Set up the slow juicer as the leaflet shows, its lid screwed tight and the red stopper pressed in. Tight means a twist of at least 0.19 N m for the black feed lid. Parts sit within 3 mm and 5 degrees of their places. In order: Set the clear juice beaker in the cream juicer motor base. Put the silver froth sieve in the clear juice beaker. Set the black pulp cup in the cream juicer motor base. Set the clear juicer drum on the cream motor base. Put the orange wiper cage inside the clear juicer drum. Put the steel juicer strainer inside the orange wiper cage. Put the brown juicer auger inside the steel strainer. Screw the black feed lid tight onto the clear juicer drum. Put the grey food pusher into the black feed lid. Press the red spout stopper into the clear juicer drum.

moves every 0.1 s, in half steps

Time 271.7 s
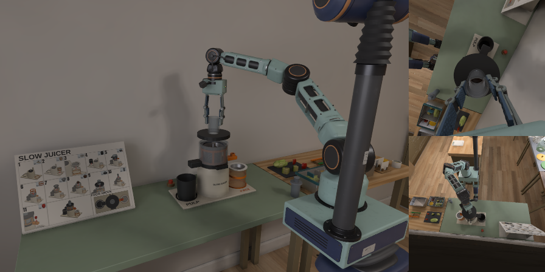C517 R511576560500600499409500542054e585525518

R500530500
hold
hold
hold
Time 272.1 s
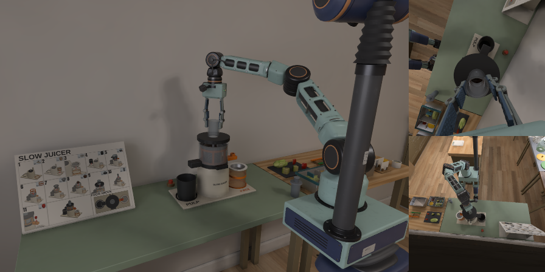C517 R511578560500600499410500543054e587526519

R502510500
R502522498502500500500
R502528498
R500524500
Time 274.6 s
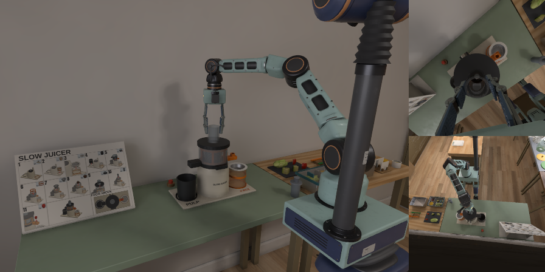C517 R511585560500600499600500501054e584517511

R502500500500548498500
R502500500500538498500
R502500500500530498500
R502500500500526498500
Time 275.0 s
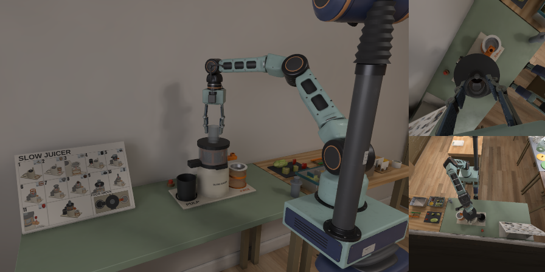C517 R511585560500600499596499471054e583516510

R502500500500522498500
R502500500500520498500
R502500500500516498500
R502500500500510498500
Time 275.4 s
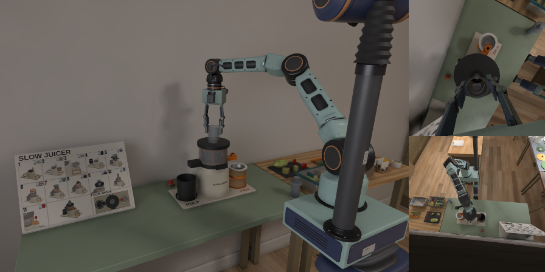C517 R511585560500600499591499459054e582515510

hold
hold
R502500500500502500522
hold
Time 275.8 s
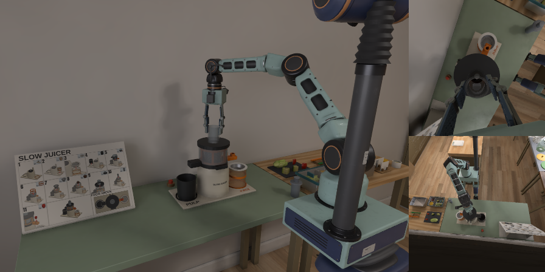C517 R511585560500600499590499457056e583515509

hold
hold
hold
hold
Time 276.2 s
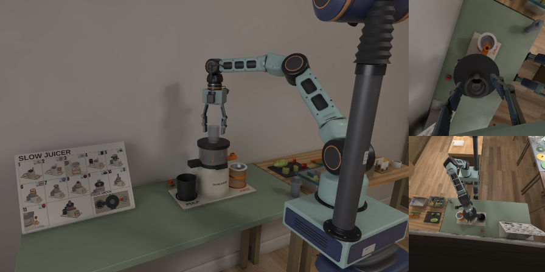C517 R512585560500600499590499457076e583515509

R500476500
R500448500
R502424498502496500500
R510418499504490500500
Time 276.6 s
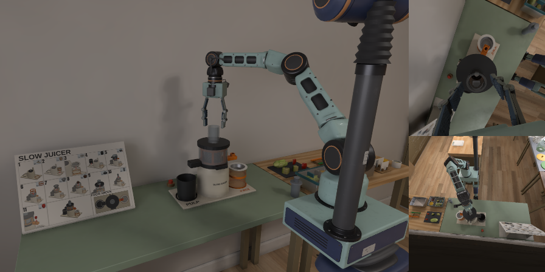C517 R512576560500600499591500458076e581514508

R536440497508484501500
R567472494512478503500
R587506492512474503500
R595530489514470503500
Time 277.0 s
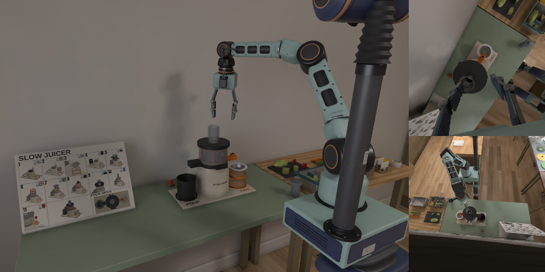C517 R524568559498600507596504473076e595503500

R593546488514468503500
R596552487514468501500e593468448
R591554488514470501500e588480456
R593558490514470501480e590488458
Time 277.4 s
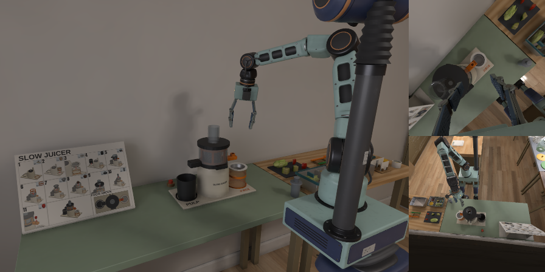C517 R544579557492598518600508497076e615495488

R591556488512470503500e582494457
R591558488512470503500e577496453
R591556490514470501500e572502456
R591558490514470501500e578510461
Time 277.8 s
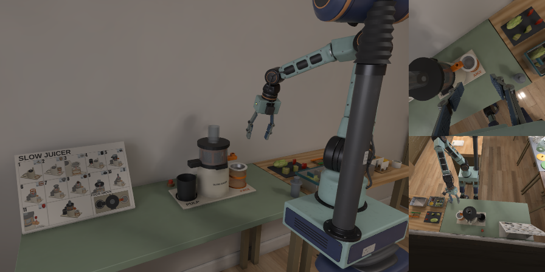C517 R564592554485595526597509521076e632494478

R591560490514470503500
R593560488514468503500
R591560488514468503500
R587558490514470501500
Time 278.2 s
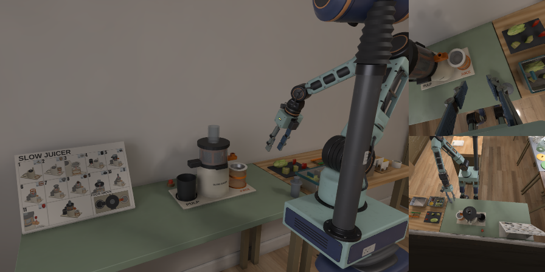C517 R584604552476592531589508545056e652501471

R587562490514470501500
R587564488514470503500
R583564490514470503500
R575566491514472501500
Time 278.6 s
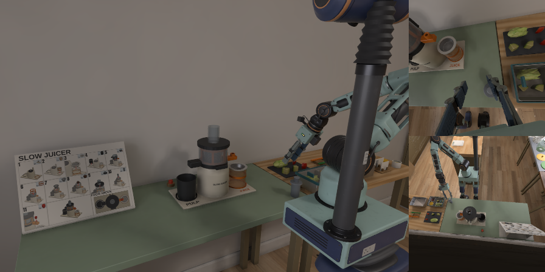C517 R602618550466587535576504565056e673517464

R555560491512476501500
R535546495508482501500
R518526498
R504508500
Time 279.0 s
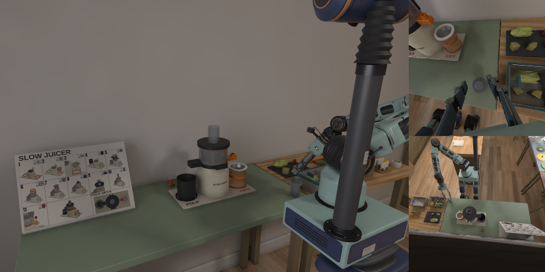C517 R611628549459584535567501575056e684531459

R498500500500500498500
R500500500
hold
hold
hold
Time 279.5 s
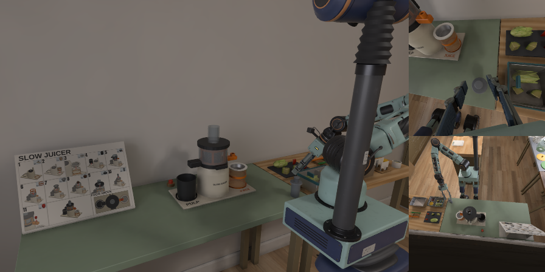C517 R611628549460585535567500575056e684530460

R500512500
R500526500
R500538500
R500542500
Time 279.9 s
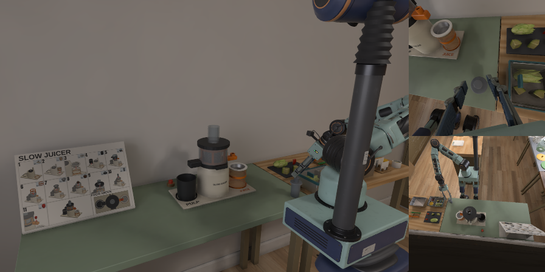C517 R611633549460585535567500575056e684531462

R500538500
R500526500
R500514500
hold
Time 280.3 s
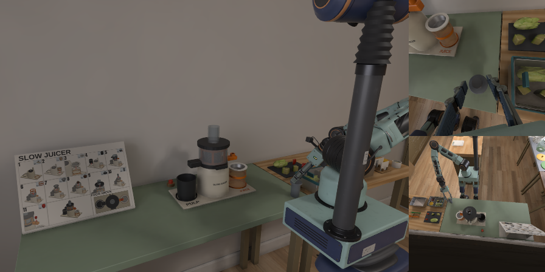C517 R611639549460585535566500575056e683532466

hold
R500498500500500500460
hold
hold
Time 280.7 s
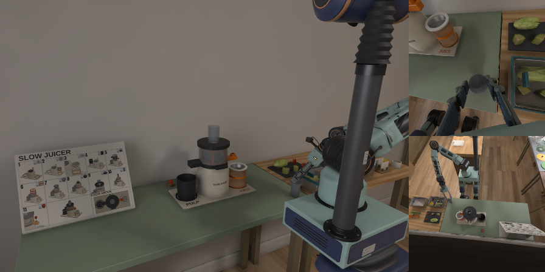C517 R611639549460585535567500575042e683532466

hold
hold
hold
hold
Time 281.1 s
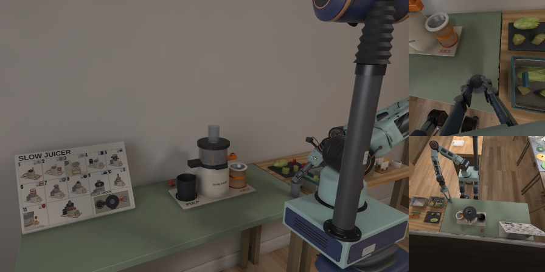C517 R611639549460585535567500575025e683532466

hold
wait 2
R494478501
R486454503500502500500
R466434503
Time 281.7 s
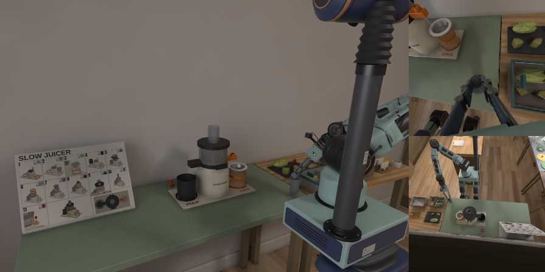C517 R609633549461585536567500574025e682530464

R447424505
R435418506500502500500
R431420508
R427422507
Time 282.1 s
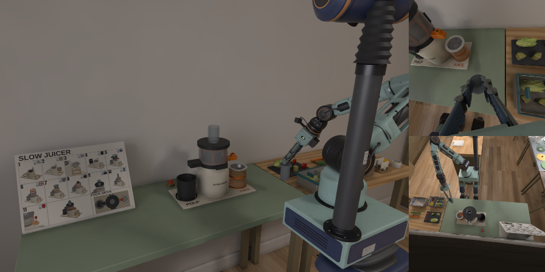C517 R594615551462585536568500573025e674518466

R427424509
R429426510500502502500
R425426507
R425428507
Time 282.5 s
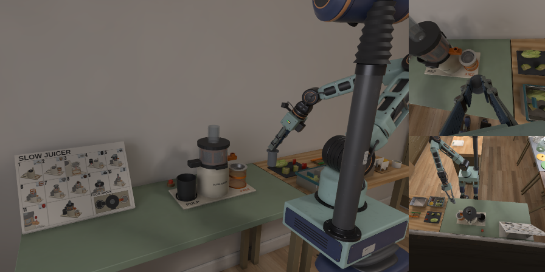C517 R578599552462585536569500572025e665510469

R425426509502502500500
R425428509
R423426509500502502500
R425426509500502502500
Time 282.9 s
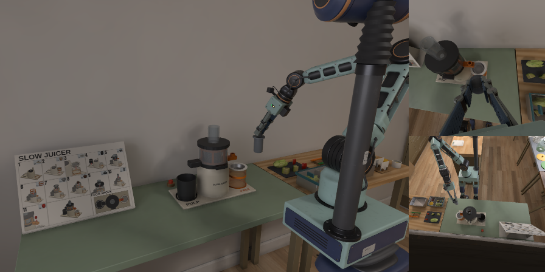C517 R562583554462585537570501571025e655504473

R427428507e447470513
R423426507502502500500e441470513
R425430509e442476517
R423430509500502502500e440480519
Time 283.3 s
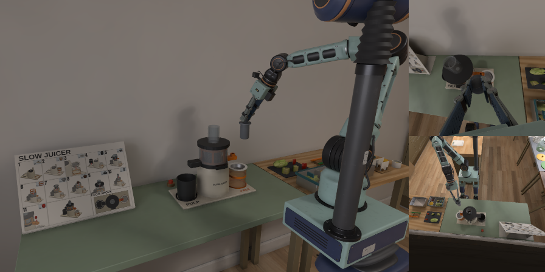C517 R546567555463585537571500570025e643498477

R425430509500502502500
R421428509
R421434509502502500500
R419440509
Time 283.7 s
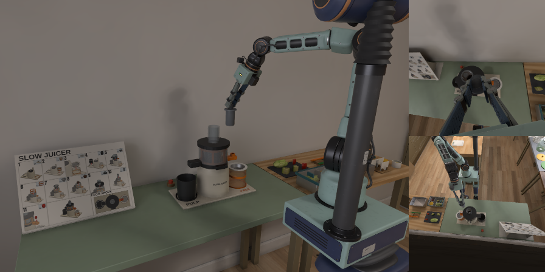C517 R528552557463585538572500569025e628494481

R417446508502502502500
R423470509502502502500
R439498506
R466524503
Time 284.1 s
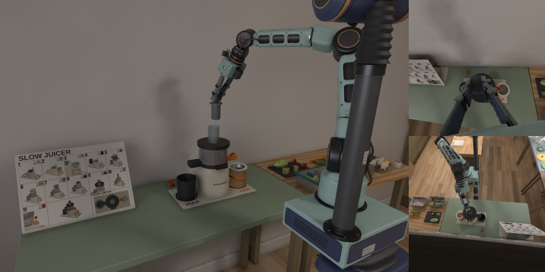C517 R513548559464585538573500569025e615494487

R488536503500502500500
R498528500
hold
hold
